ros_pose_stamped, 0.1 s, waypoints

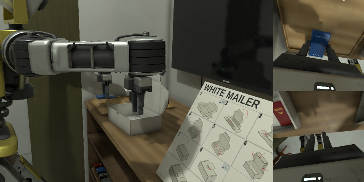R 388 -176 136, 0 0 -100, -3 -100 0, 26. L 497 354 60, 0 0 -100, -22 -98 0, 54. Base. Camera -70 -965 414, 49 85 -22, 87 -50 1
right_pose: {position: {x: 0.3879, y: -0.1763, z: 0.1365}, orientation: {x: -1.000, y: 0.014, z: 0.001, w: 0.000}}
right_gripper: {position: 0.0261}
left_pose: {position: {x: 0.4971, y: 0.3541, z: 0.0604}, orientation: {x: 0.994, y: -0.111, z: 0.001, w: 0.001}}
left_gripper: {position: 0.0541}
base: {forward: 0.0000, left: 0.0000, turn_left: 0.000}

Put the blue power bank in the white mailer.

right_pose: {position: {x: 0.3875, y: -0.1763, z: 0.1363}, orientation: {x: -1.000, y: 0.018, z: 0.002, w: 0.001}}
left_pose: {position: {x: 0.4971, y: 0.2735, z: 0.0804}, orientation: {x: 0.994, y: -0.112, z: -0.002, w: 0.001}}
left_gripper: {position: 0.0394}
base: {forward: -0.0006, left: 0.0001, turn_left: -0.001}
